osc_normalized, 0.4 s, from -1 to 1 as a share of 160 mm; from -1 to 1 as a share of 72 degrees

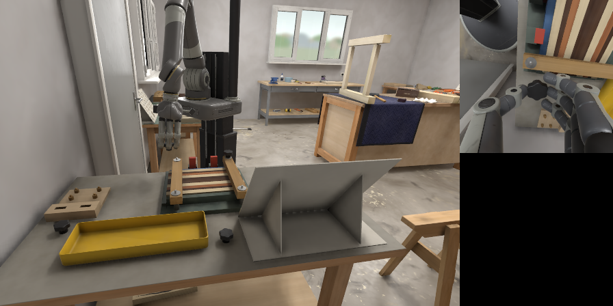R 398 211 1013, 11 -3 -99, 52 86 3, 34, tips 0 -28 176, 30 22 177, 0 29 179, -30 22 177. Base. Camera 918 1039 1353, -68 -63 -37, -68 73 3

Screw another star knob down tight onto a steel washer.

[0.000, 0.000, 0.000, 0.000, -0.004, 0.000, 0.75, 0.000, -0.024, 0.004, 0.000, 0.010, 0.000, 0.000, 0.009, 0.001, 0.000, 0.007, 0.001, -0.231, 0.000, 0.004]
